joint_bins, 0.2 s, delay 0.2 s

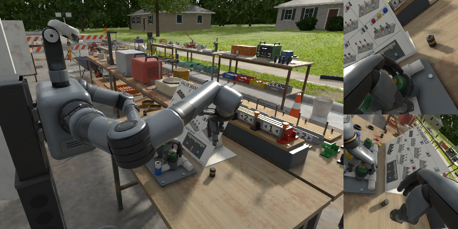R joints 27 98 -16 106 123 -67 -39, 520 -362 249, 0 0 -100, 54 84 0, 46, tips 17 16 124, 26 78 125, 6 78 125, -13 40 67. L joints 70 8 -83 100 34 -101 112, 444 -176 81, -1 0 -100, -99 -16 1, 69, tips 17 -4 124, 27 -89 125, 6 -89 125, -13 -40 67. Torso joints 648. Base. Camera -14 -903 665, 49 78 -39, 85 -53 0

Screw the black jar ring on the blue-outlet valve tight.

128 128 128 128 128 128 128 121 128 128 128 128 128 128 128 128 128 128 128 128 128 128 128 127 128 127 129 169 128 125 128 128 132 128 128 132 128 128 128 128 128 128 128 128
